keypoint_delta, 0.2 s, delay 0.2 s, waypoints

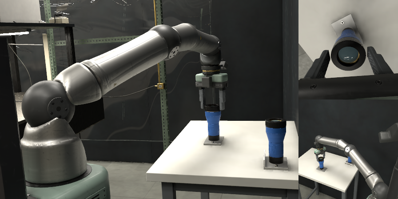R 219 272 1397, 0 100 0, 79 0 -62, 68. Base. Camera 410, -1 16 99, 100 7 0

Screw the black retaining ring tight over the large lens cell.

R500500500515500491485500508 B500500500
